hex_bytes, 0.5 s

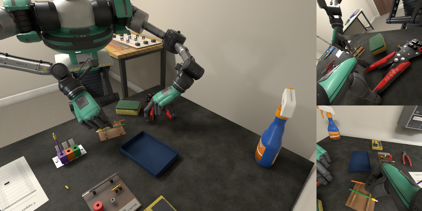R -168 401 503, 42 88 20, 42 0 -91, 0, tips 15 38 124, 16 53 126, 7 44 67, -10 41 59, -22 40 54. L 12 440 605, -2 100 -2, 98 2 22, 94, tips 15 8 124, 23 -102 125, 6 -101 125, -10 -40 66, -21 -39 59. Base. Camera 457, 0 54 84, 100 0 0

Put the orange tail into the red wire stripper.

B673DC91D79174E976FFF800800800800800800800800800800800800800800800800800800800800800045800800800800800800800800800800800800800800800800800800
